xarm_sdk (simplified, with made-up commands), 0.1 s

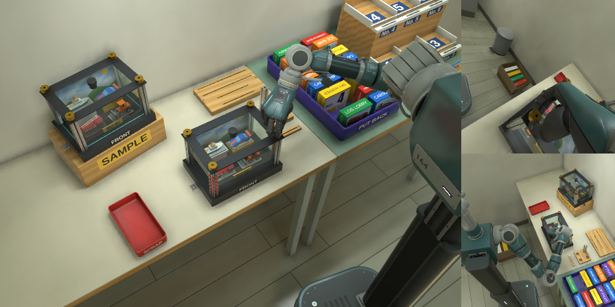R 210 -423 192, 1 0 -100, 80 60 1, 18, tips 15 31 124, 24 64 126, 6 64 125, -10 40 65, -21 39 58. Base. Camera 639 327 1130, -22 -59 -78, -94 34 0
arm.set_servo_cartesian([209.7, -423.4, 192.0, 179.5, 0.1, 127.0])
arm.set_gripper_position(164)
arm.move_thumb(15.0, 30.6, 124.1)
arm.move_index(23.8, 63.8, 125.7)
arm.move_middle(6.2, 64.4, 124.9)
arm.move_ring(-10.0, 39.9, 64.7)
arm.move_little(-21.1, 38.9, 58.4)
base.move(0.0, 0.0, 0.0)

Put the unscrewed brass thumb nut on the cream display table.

arm.set_servo_cartesian([205.2, -423.0, 209.6, 179.5, 0.1, 128.4])
arm.set_gripper_position(31)
arm.move_thumb(16.0, 41.3, 121.3)
arm.move_index(22.8, 56.7, 123.5)
arm.move_middle(6.2, 59.1, 123.3)
arm.move_ring(-10.0, 39.9, 61.7)
arm.move_little(-20.1, 39.4, 55.6)
base.move(0.1, 0.1, 0.0)
